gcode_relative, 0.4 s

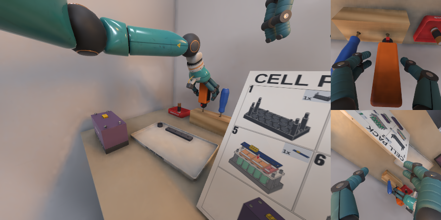R 499 -31 331, 0 0 -100, -47 88 0, 79, tips 0 -49 146, 12 47 147, -12 47 147. L 723 174 156, 56 -18 -81, 29 96 -2, 66, tips 0 42 146, 12 -41 146, -12 -41 146. Base. Head 33 20. Camera 186 51 267, 79 51 -34, 54 -84 0

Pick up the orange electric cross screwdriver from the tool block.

T1 G91 G1 X0.0 Y0.0 Z0.0 A0.0 B0.0 C0.0 S79.4
T2 G91 G1 X-0.1 Y0.0 Z0.4 A0.0 B0.0 C0.0 S66.4
